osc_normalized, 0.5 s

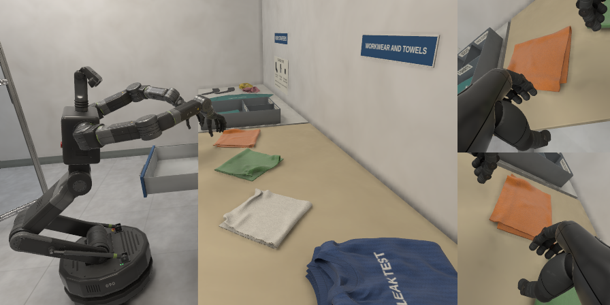R 693 -252 944, 5 4 -100, 81 58 6, 49, tips 15 15 124, 21 79 125, 4 79 125, -13 79 121, -27 81 109. L 645 -66 943, 5 0 -100, -100 3 -5, 60, tips 15 -9 124, 21 -85 126, 4 -85 125, -13 -85 122, -28 -87 109. Base. Camera 128 -1731 1458, 37 85 -37, 91 -42 -6

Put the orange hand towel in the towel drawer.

[-0.001, 0.004, 0.002, 0.000, 0.000, 0.000, -0.02, 0.000, 0.000, 0.000, 0.000, 0.000, 0.000, 0.000, 0.000, 0.000, 0.000, 0.000, 0.000, 0.000, 0.000, 0.000, -0.001, 0.004, 0.001, 0.000, 0.000, 0.000, -0.26, 0.000, 0.000, 0.000, 0.000, 0.000, 0.000, 0.000, 0.000, 0.000, 0.000, 0.000, 0.000, 0.000, 0.000, 0.000, 0.367, -0.869, 0.318]
